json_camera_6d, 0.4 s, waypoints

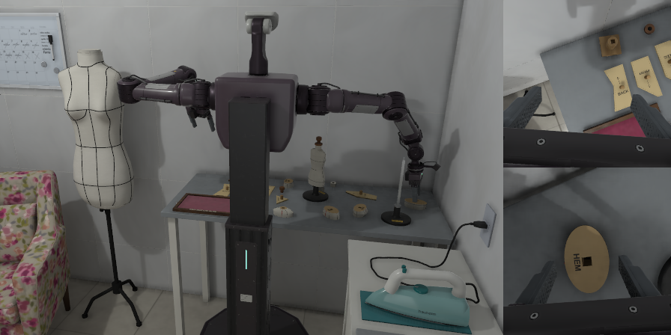R 748 130 1892, 12 95 27, -46 30 -84, 76. L -234 -199 2028, 21 76 61, 80 22 -55, 110. Base. Camera 816, 0 -94 -34
{"right": {"position": [0.748, 0.130, 1.892], "rotation": [0.879, 0.028, -0.476, -0.461, 0.297, -0.836], "gripper": 0.076}, "left": {"position": [-0.234, -0.199, 2.028], "rotation": [0.556, -0.608, 0.567, 0.803, 0.218, -0.555], "gripper": 0.110}, "base": [0.000, 0.000, 0.000]}

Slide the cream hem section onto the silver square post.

{"right": {"position": [0.750, 0.163, 1.904], "rotation": [0.878, 0.028, -0.478, -0.463, 0.306, -0.832], "gripper": 0.068}, "left": {"position": [-0.234, -0.199, 2.029], "rotation": [0.557, -0.607, 0.567, 0.803, 0.218, -0.555], "gripper": 0.110}, "base": [0.000, 0.000, 0.000]}
